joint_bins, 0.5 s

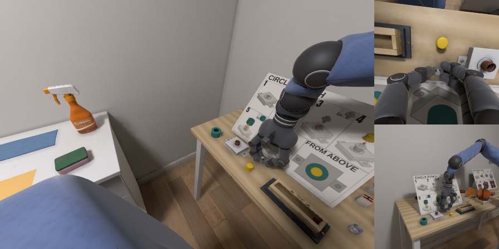R joints 121 9 -105 119 -66 22 119, 548 125 848, 0 0 -100, 14 99 0, 15, tips 0 -20 176, 15 18 178, -15 18 178. Torso joints 459. Base. Camera 112 64 1286, 50 59 -63, 76 -65 0

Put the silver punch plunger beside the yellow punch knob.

128 128 128 128 128 128 128 1 128 127 129 128 129 128 128 128 128 128 128 128 128
